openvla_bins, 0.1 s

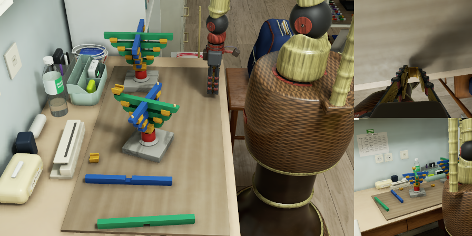R 148 -127 1636, 0 80 61, 16 -60 79, 29. Camera 955, 0 -79 -61

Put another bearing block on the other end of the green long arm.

124 124 113 128 129 129 3
